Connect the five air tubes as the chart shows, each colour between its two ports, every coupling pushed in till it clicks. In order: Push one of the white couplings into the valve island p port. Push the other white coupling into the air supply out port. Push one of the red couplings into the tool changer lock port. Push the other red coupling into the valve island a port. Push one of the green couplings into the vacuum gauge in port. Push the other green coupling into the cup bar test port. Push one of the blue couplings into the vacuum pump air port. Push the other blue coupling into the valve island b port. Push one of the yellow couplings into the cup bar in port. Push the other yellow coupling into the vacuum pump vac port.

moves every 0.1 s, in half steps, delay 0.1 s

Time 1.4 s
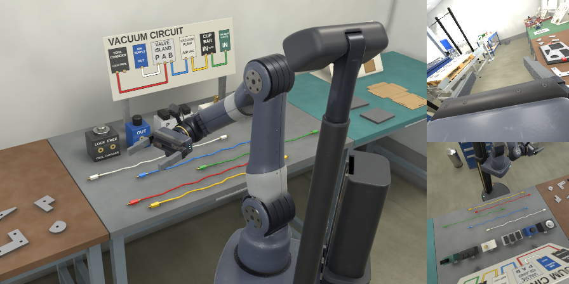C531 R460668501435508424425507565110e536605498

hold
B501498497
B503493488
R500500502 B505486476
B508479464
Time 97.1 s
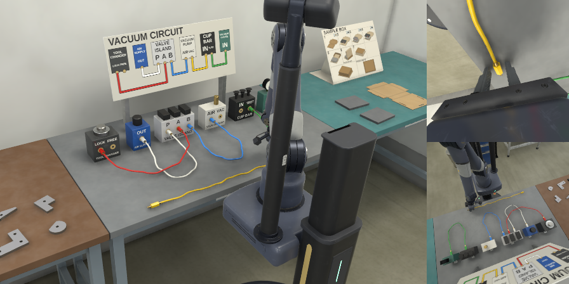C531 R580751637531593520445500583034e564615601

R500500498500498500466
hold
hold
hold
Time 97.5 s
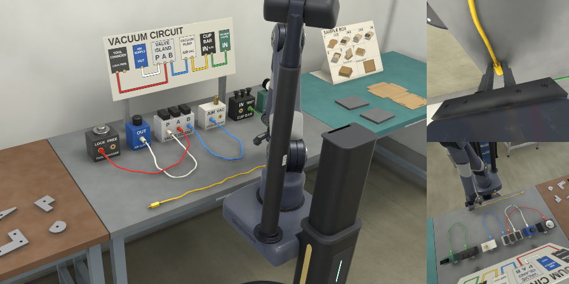C531 R580751637530593520444500583018e564615601

hold
hold
R502496500
R500484500
R500468502
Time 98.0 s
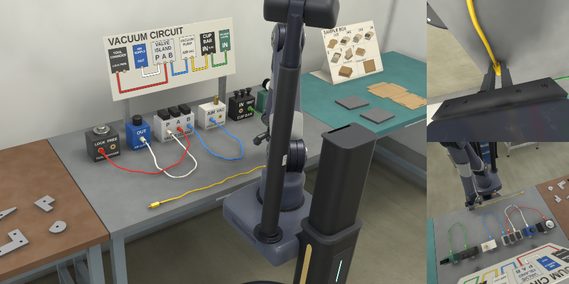C531 R581751637530593520444500583015e564615601

R496440508500492500500
R492420512500482500500
R492430510500482500500
R496456508500488500500
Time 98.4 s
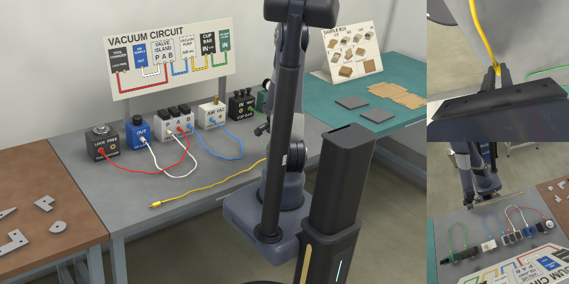C531 R580739639529593523439500579015e564609586

R498478506
hold
hold
hold
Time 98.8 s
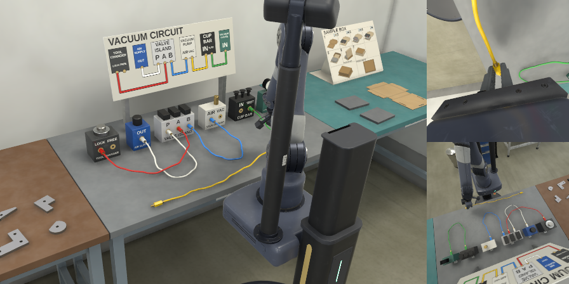C531 R579733640528593524435500576015e565607580

R498500506500494500500
R493500516500488500500
R483498535500478500500
R476498553500464500500
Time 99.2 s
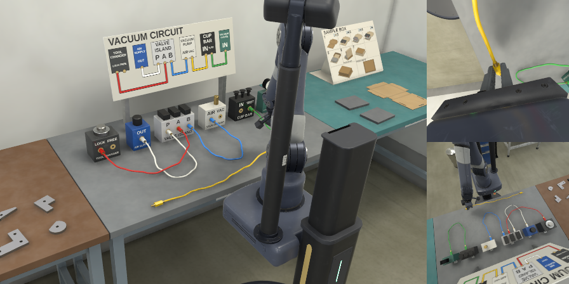C531 R578733643526593526430500571015e565607581

R469496569500454500500
R463496578500448502500
R461496580500446502500
R463496578500446500500
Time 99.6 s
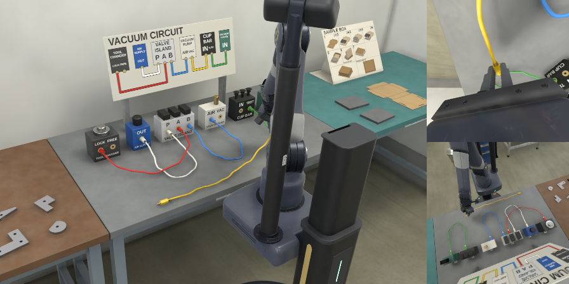C531 R570732658515593533409500542015e564609587

R461496580500444500500
R459496580502442502500
R459496580502442502500
R461496576500444500500
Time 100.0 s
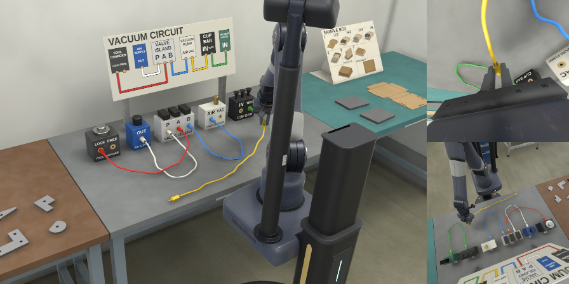C531 R562732676500593537400500501015e564613596

R461500576500446500500
R461508574502450502500
R463516568502458502500
R468522557502466500500
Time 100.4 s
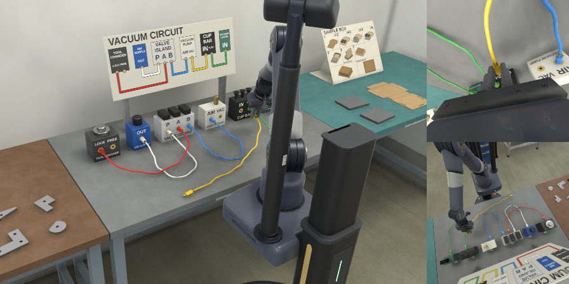C531 R553733692486593534407500464015e564619608

R472526549500474500500
R478524539500482500500
R485516527502488500500
R491510514502492500500
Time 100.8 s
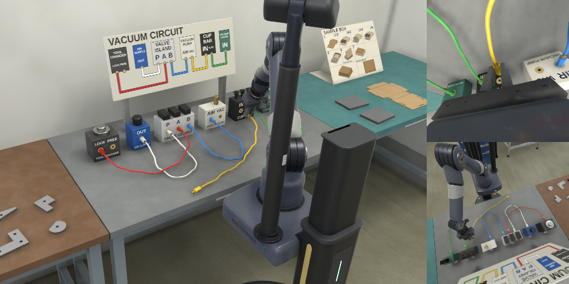C531 R547739703481593531415500447015e563628619

R496504506
R498502502
hold
hold
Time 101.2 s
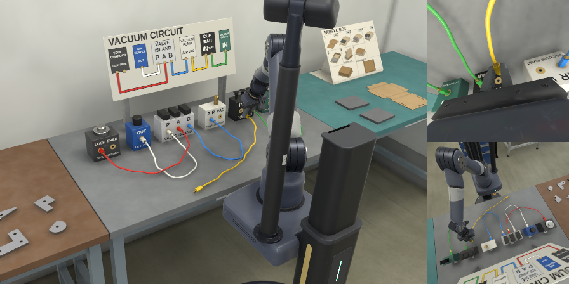C531 R546740704480593531416500445015e562630621

hold
hold
hold
R502498496
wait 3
R500500508
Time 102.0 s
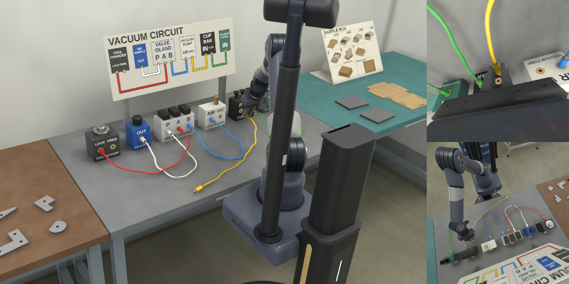C531 R547740704480593531416500445015e562630621

R501502516
R501504524
R501504530500498500500
R497502526
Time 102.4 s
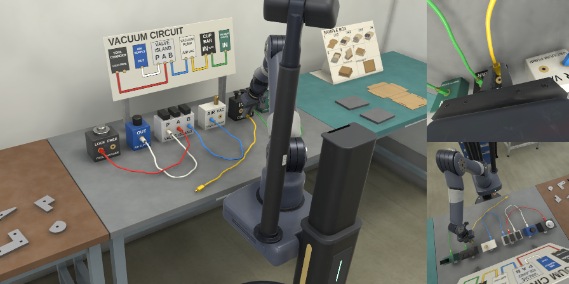C531 R547741707480593531416500445015e562632623

R491500520
R489498516
R489498516
R487498517
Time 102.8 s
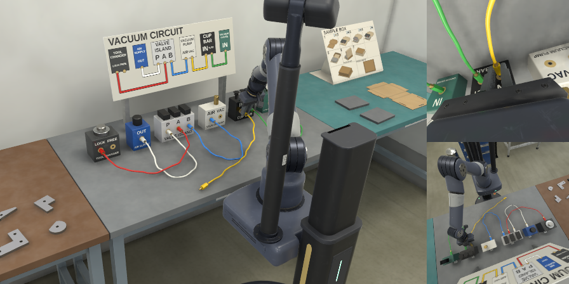C531 R545741713480593531417500445015e562636626

R487498519
R487498517
R489498516
R490498512
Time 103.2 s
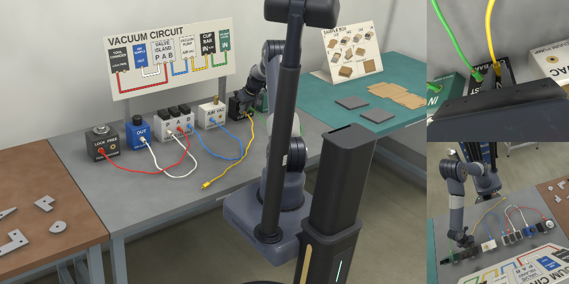C531 R544741715480593530417500445015e561638628

hold
hold
R496498506
R500498498504500502515
R500498498504500502512
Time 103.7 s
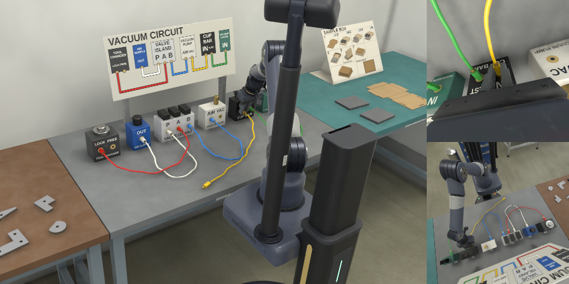C531 R544741715480593530417500445015e561638628

hold
hold
R502496496500500500500
R504490492
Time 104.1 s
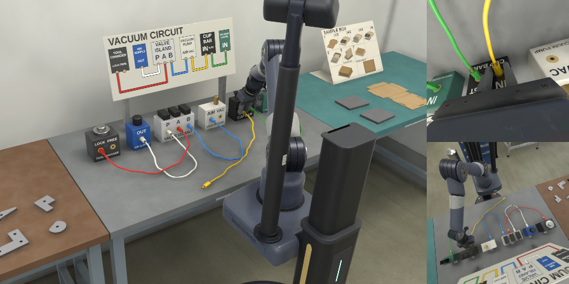C531 R543741715479593531417500445027e561637627

R507478486
R511456470500496500500
R510440450500490500507
R495448420500476500500
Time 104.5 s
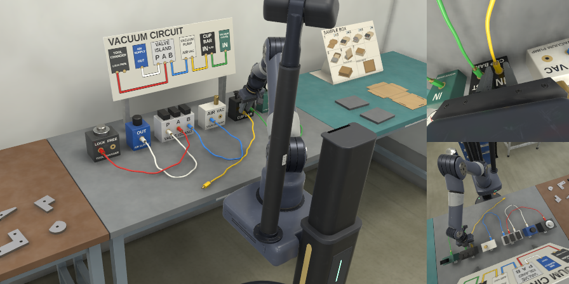C531 R545736712479593531417500444027e562633624

R478466395500460500500
R461484377498448500500
R453498372498444500500
R451504370500440500500
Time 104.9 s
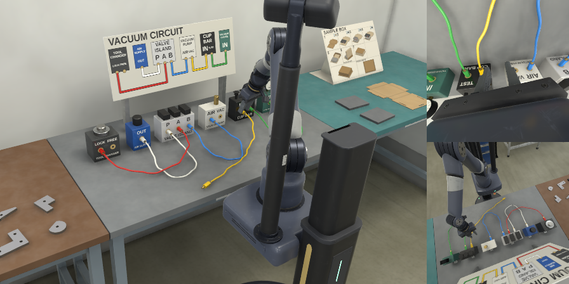C531 R541728691472593524435500424034e562621610

R451504370500440500500
R451504370498440500500
R451504366498438498500
R453502366498438498500
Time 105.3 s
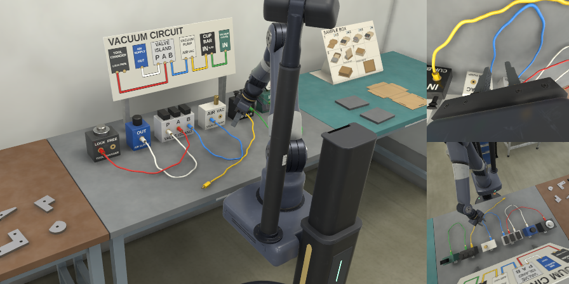C531 R530729663465593510475500403034e560614598

R455502370498440500500
R455504368498440500500
R455504368500440500500
R455504370500440500500
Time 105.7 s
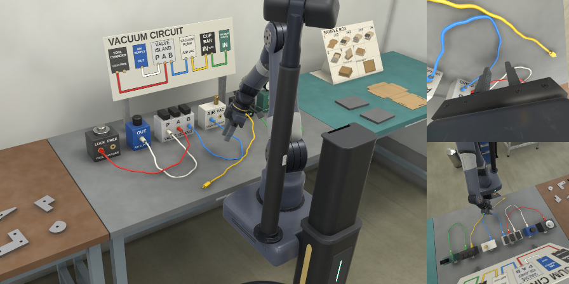C531 R519730634465594493520500402034e556609586

R457506374498442500500
R461514379498446500500
R465524389498452500500
R472530407500460500500
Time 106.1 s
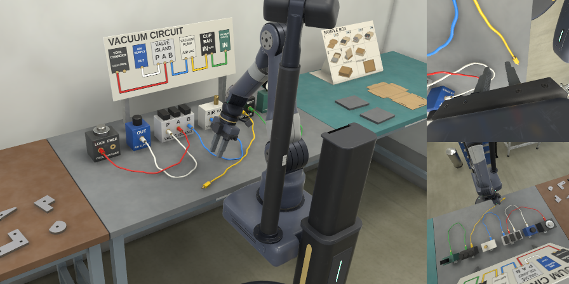C531 R510732606472594479560500420034e553607577

R479532427500470500500
R486526449498480502500
R491516470498488502500
R495508486
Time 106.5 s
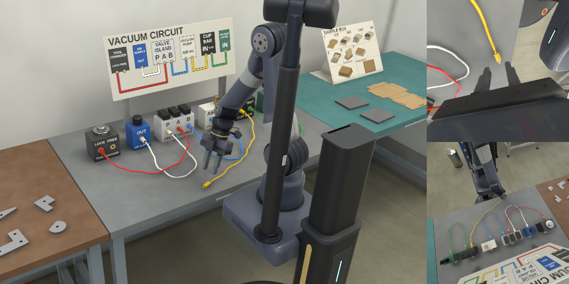C531 R505738589478594473577500436034e547608576

R500504496
hold
R500500500
hold
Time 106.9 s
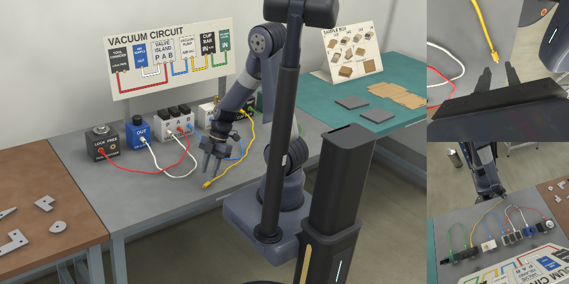C531 R504739587478594472578500438034e545608577

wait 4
R502500502
hold
hold
hold
R500506500
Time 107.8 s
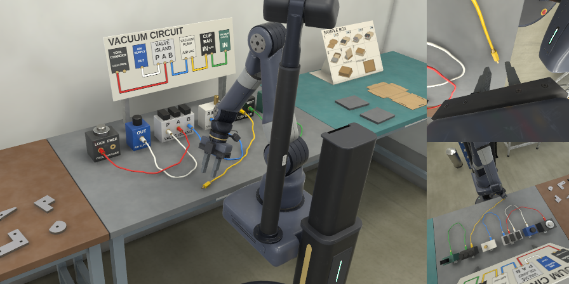C531 R504739588478594472578500438034e545608577

R500514500
R500524502
R500536502
R500540502
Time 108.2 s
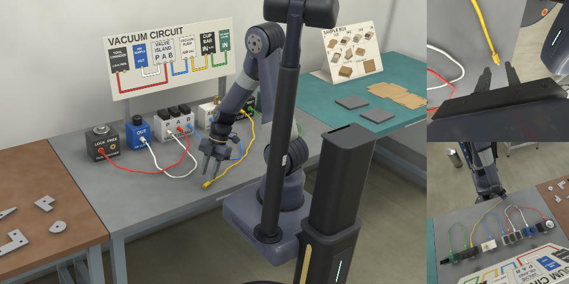C531 R504742588478594472578500438034e542610580

R500538500500498500500
R500528500
R500518502
hold
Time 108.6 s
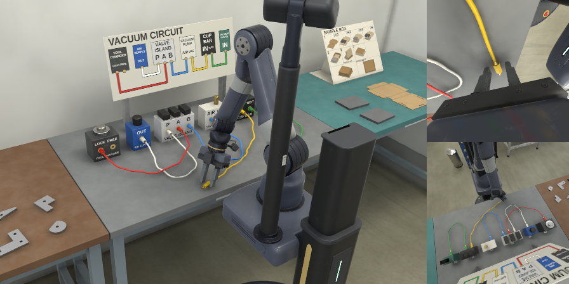C531 R504751588479594472579500438034e535614587

hold
hold
R502500498500500500466
hold
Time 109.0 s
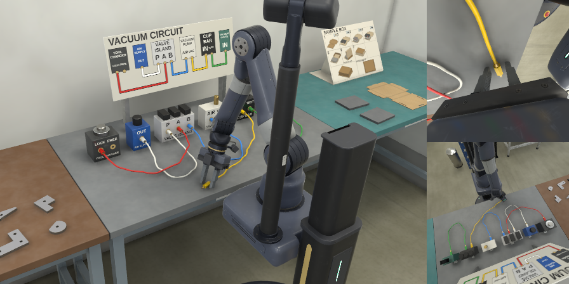C531 R504752588478594472579500439034e534615588

hold
hold
hold
hold
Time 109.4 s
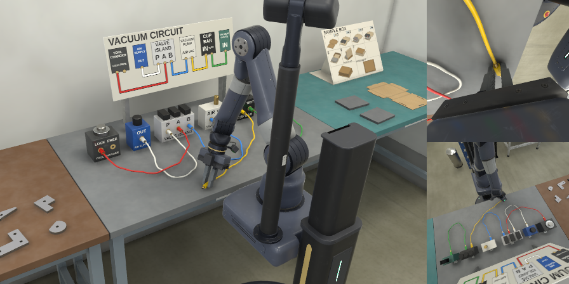C531 R504752588479594472579500439015e534615588

R502490502
R502476502500502500500
R502452504500508500500
R502424510500516500500
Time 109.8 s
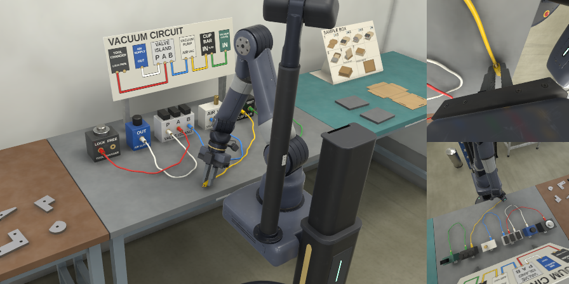C531 R504749588478594472578500438015e536614586

R503422514500520500500
R503442514500518500500
R502468508498510500500
R502486504500504500500
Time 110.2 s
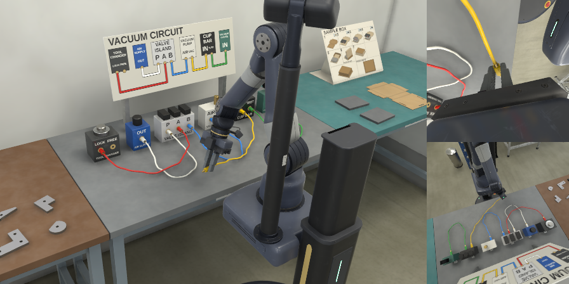C531 R504735591475594476570500428015e550607574

hold
R500500500
hold
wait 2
R502500508500504500500
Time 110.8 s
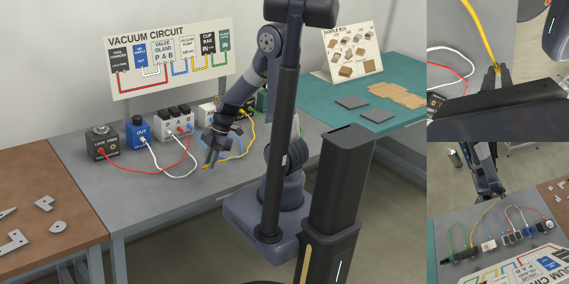C531 R504733591474594476568500427015e551606572

R505500520500510500500
R510498546500524500500
R515496569500538500500
R520498589500548500500
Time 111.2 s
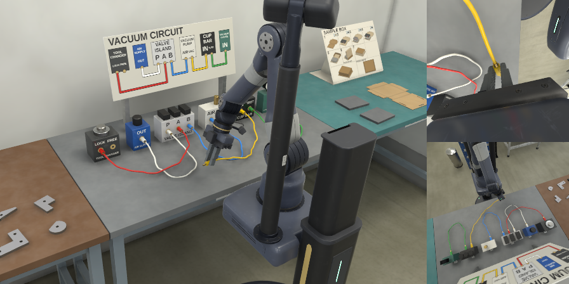C531 R505733598471594479558500419015e552606574

R522498601500552500500
R522496607500554500500
R524496609500558498500
R524498609502558498500
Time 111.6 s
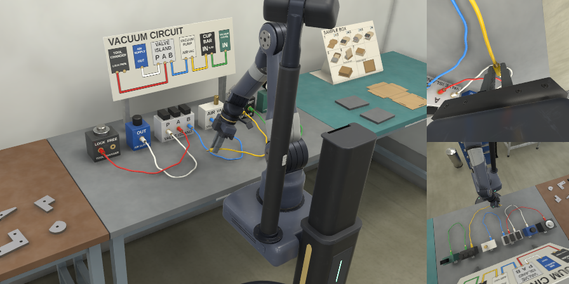C531 R510732621465593491522499402015e553608581

R525498611502558498500
R524496607500556500500
R526496609502558500500
R526496607502556500500
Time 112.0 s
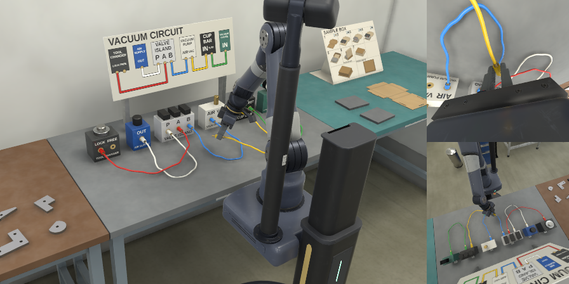C531 R516732645465594507478499402015e554610589

R526496607500556500500
R524500605500556500500
R522506597502552498500
R516516589502546498500
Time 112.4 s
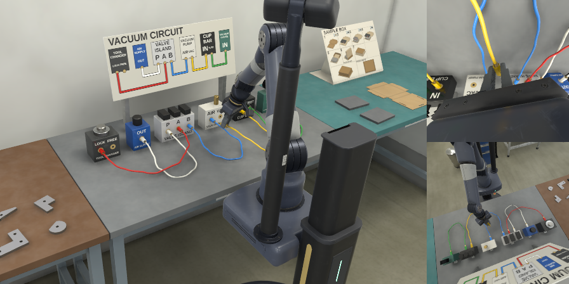C531 R521732668471594521440499420015e554614598

R509524578502538500500
R503526562500530500500
R500526548500524500500
R499520532502516500500
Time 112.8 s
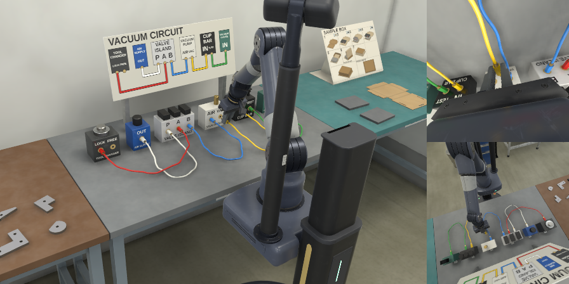C531 R523737684478594527420499440015e552621609

R499512520502510500500
R500504508
R500502502500502500500
hold
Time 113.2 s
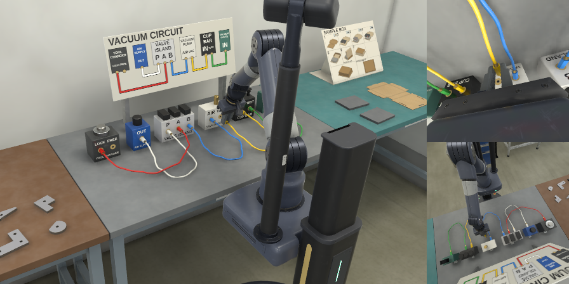C531 R522740688480593530416500445015e550624613

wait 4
R502498498
hold
R502498498
hold
hold
R502500506
R503502516
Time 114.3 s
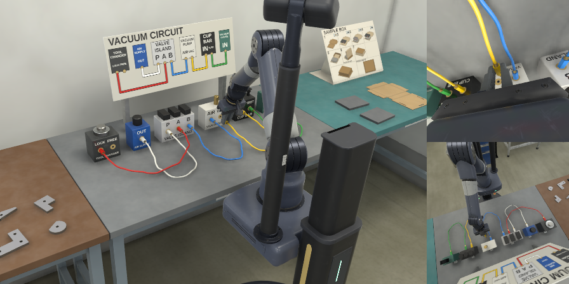C531 R522740688481594530416500445015e550624613

R501504526502500502500
R501506530504500502500
R497504528
R493500522
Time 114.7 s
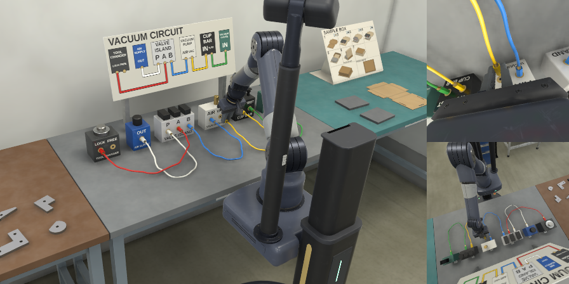C531 R523741693480593531416500445015e550627616

R489498516
R489498514
R489498516
R487498519502498502500
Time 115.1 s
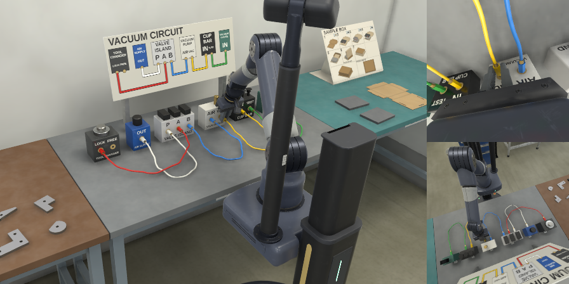C531 R521742697480593531416500445015e549629618

R489498518
R489498518
hold
hold
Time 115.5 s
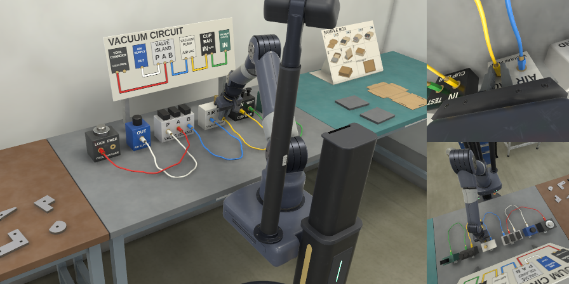C531 R520742699480593530417500445015e549631620

R491498514
R491498514502500500500
hold
R489500516502500500500
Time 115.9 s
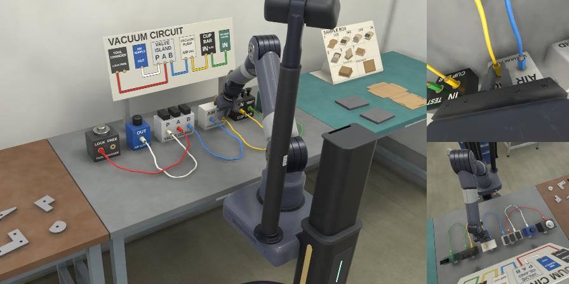C531 R520742699481594529417500445015e548631620

hold
hold
R494500506
R500500500504500502514
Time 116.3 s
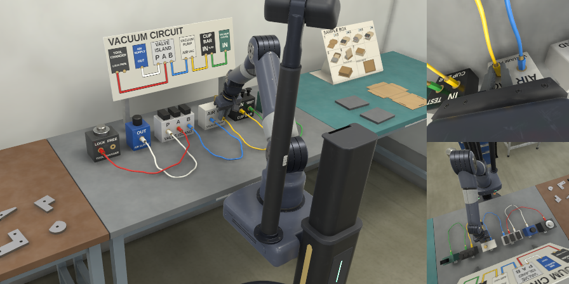C531 R519742699481594528417500445015e548632620

R500500498502500502512
hold
R502498496
R502496496
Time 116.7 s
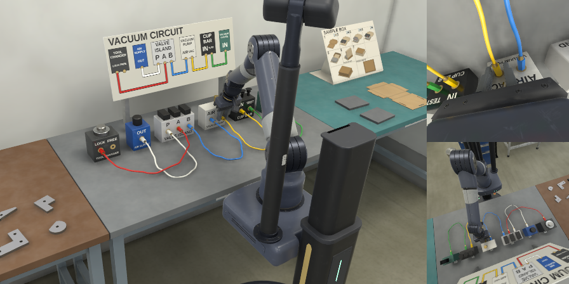C531 R519742699481594529417500445027e548631620

R502486496
R504474494
R508452488
R513428479500500500540
